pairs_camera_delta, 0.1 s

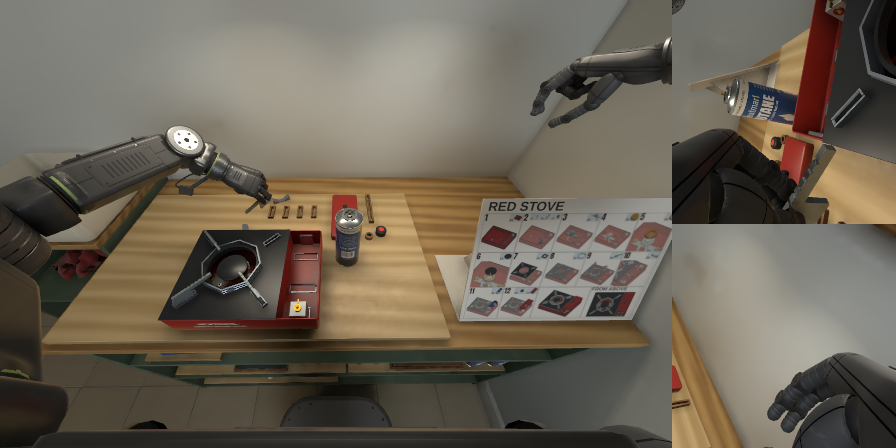R 358 -185 378, -16 45 88, -51 -80 31, 20, tips 13 23 104, 20 56 106, 5 56 105, -8 34 56, -18 33 50. L -197 -68 597, 20 27 94, -91 -31 28, 0, tips 12 -33 105, 20 -45 106, 6 -46 105, -8 -35 48, -18 -35 43. Base. Head 0 48. Camera 566, 0 -67 -74

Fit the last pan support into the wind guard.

R: position x=+0 y=+0 z=+0 grip=-1 thumb thumb_x=+0 thumb_y=+0 thumb_z=+0 middle middle_x=+0 middle_y=+0 middle_z=+0 ring ring_x=+0 ring_y=+0 ring_z=+0 little little_x=+0 little_y=+0 little_z=+0 | L: position x=+15 y=+41 z=-38 rotation rx=-0.5 ry=+7.5 rz=+8.1 grip=-1 thumb thumb_x=+2 thumb_y=-15 thumb_z=-5 index index_x=-2 index_y=+8 index_z=-2 middle middle_x=-1 middle_y=+6 middle_z=-3 ring ring_x=+0 ring_y=+1 ring_z=+1 little little_x=+0 little_y=+0 little_z=+0 | base forward=+0 left=+0 turn_left=+0.0
